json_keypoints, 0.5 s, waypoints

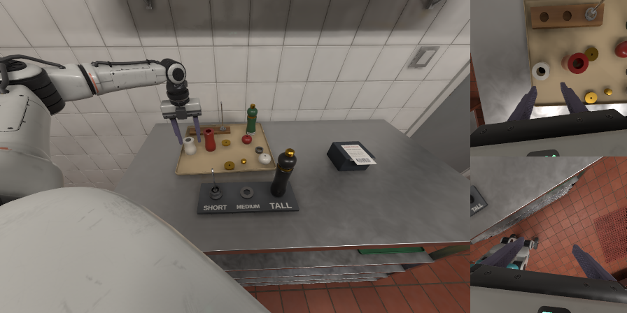R 396 -351 324, 0 0 -100, 0 -100 0, 128. L 454 507 107, 3 2 -100, 72 -69 0, 62. Base. Head 36 43. Camera 137 48 502, 59 43 -68, 59 -81 0
{"right": {"points": [395.7, -351.0, 443.9, 395.8, -276.9, 324.0, 395.8, -424.9, 323.8]}, "left": {"points": [450.5, 504.1, 226.6, 483.6, 478.2, 106.8, 424.2, 535.4, 106.5]}, "base": [0.0, 0.0, 0.000], "head": [0.625, 0.752]}

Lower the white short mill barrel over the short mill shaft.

{"right": {"points": [395.8, -350.9, 444.3, 395.8, -276.8, 324.3, 395.8, -424.8, 324.2]}, "left": {"points": [472.8, 550.3, 224.6, 499.0, 518.1, 104.7, 446.7, 581.9, 104.5]}}
